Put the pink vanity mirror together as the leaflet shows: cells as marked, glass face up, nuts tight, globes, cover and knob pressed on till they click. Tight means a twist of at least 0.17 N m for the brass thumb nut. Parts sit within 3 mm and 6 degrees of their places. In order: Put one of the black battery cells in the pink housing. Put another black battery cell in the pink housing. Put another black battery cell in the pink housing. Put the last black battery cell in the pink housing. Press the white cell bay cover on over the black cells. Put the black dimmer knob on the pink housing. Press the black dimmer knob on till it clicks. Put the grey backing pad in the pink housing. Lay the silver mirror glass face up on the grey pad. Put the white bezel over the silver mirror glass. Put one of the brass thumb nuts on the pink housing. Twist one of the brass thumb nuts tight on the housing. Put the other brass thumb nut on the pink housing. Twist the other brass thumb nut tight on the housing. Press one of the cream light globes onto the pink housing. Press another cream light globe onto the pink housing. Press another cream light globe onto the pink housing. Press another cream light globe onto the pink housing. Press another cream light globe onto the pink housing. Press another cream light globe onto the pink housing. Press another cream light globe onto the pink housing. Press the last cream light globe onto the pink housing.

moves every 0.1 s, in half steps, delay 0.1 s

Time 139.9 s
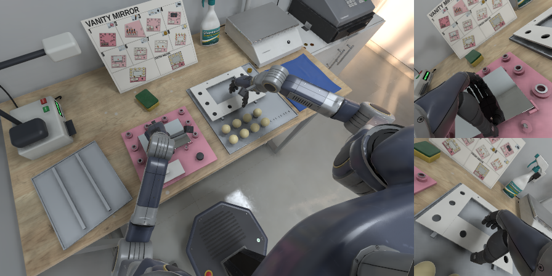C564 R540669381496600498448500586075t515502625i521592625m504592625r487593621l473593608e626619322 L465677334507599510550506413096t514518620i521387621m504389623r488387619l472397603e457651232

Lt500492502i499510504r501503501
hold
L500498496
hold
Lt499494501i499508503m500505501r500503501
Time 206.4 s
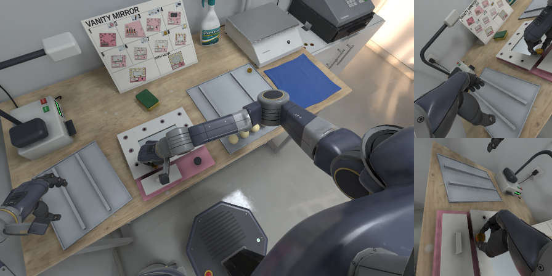C564 R458672304500600500401500513008t509531624i516562625m507545562r490543555l478542550e556620334 L402642268500600501518501402074t515498625i521409626m504409625r487408622l472406608e441630187

Rt510525491i503477491
Rt509529489i503474489
R503496497500502500500t510533486i503469485
R503498497501514502500t510531486i503471486e493498499
R504498498501524502500t511533485i505470485
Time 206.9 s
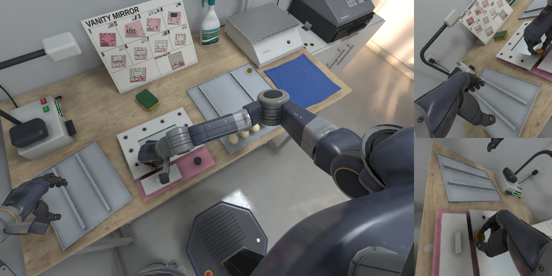C564 R458672304500600500401500514008t511531624i516562625m507545563r490543555l478542550e556620334 L402642268500600500518500402074t515498625i521409626m504409625r487408622l472406608e441631187

R504496500500518500500t512535484i506469485
Rt513534485
hold
Rt515534484
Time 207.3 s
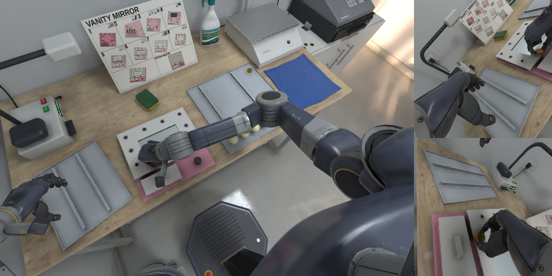C564 R457672304499600500403500525007t510531624i516562625m507545563r490543555l478542550e555621333 L402642268500600501518501402074t515498625i521409626m504409625r487408622l472406608e441631187

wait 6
Rt516534484
hold
hold
hold
Rt512527490i504476490r500500501
Rt504509498i501491498r499500500
Rt499499500i498501500r500500499
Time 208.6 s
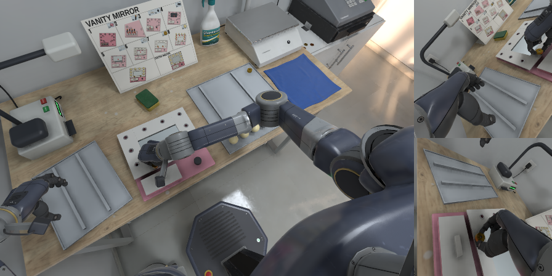C564 R458672305500600500403500525008t513531624i520562626m507545563r490543555l478542550e555621334 L402642268500600501518501402074t515498625i521409626m504409625r487408622l472406608e441631187

Rt497498500i494502500r500500499
Rt499497499i498503499
Rt500496499i498503499
Rt502494500i498505499m500499505r500497503l500498504
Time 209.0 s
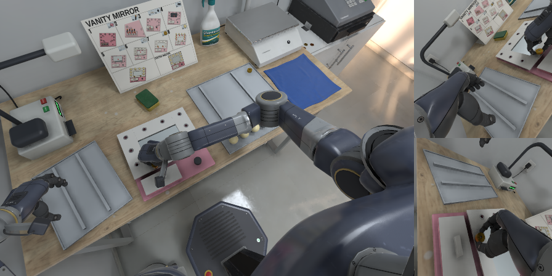C564 R458672304500600500403500525012t511528624i517565626m507545563r490543555l478542550e555621333 L402642268500600501518501402074t515498625i521409626m504409625r487408622l472406608e441631187

Rt503496501i499503500m500499506r500498506l500499503
R502500499t502499501m500500506r500499504l501498505
Rt502501500m500500506r500500506l501499502
Rt501501500m500500502l500500502
